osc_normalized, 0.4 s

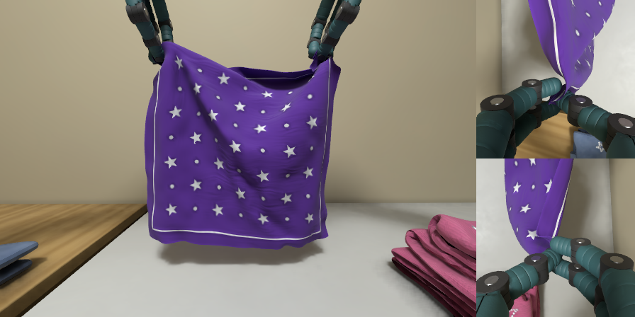R 509 -128 353, 29 27 -92, 96 -4 29, 0, tips 0 -3 144, 12 3 146, -12 2 146. L 511 120 352, 31 -16 -94, -95 -3 -31, 0, tips 0 8 144, 12 -3 147, -12 -2 146. Base. Head 0 6. Camera 194 0 220, 99 0 -10, 0 -100 0

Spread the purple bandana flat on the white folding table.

[-0.002, -0.001, 0.002, 0.000, 0.000, 0.000, 1.00, 0.000, 0.000, 0.000, 0.000, 0.000, 0.000, 0.000, 0.000, 0.000, 0.000, 0.001, 0.005, 0.000, 0.000, 0.000, 1.00, 0.000, 0.000, 0.000, 0.000, 0.000, 0.000, 0.000, 0.000, 0.000, 0.000, 0.000, 0.000, 0.000, 0.000]
